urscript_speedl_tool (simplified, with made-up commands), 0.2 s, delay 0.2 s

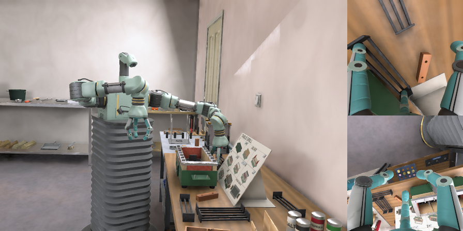R -159 277 1382, 0 100 0, 69 0 73, 58, tips 0 -37 147, 32 18 147, -32 19 147. L 301 462 1702, 15 99 2, 98 -15 13, 142, tips 0 100 135, 80 -49 142, -80 -49 142. Base. Camera 517, 1 12 99, 100 -4 0

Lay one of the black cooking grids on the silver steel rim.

right: speedl(in_tool([0.000, 0.000, 0.000, 0.00, 0.00, 0.00]), a=5)
right: rq_move(151)
right: set_thumb([0.000, 0.000, 0.000])
right: set_index([0.000, 0.000, 0.000])
right: set_middle([0.000, 0.000, 0.000])
left: speedl(in_tool([-0.001, 0.037, -0.253, 0.00, 0.00, 0.00]), a=5)
left: rq_move(0)
left: set_thumb([0.000, 0.000, 0.000])
left: set_index([-0.025, 0.016, 0.015])
left: set_middle([0.021, 0.021, 0.016])
set_base([0.000, 0.000, 0.00])
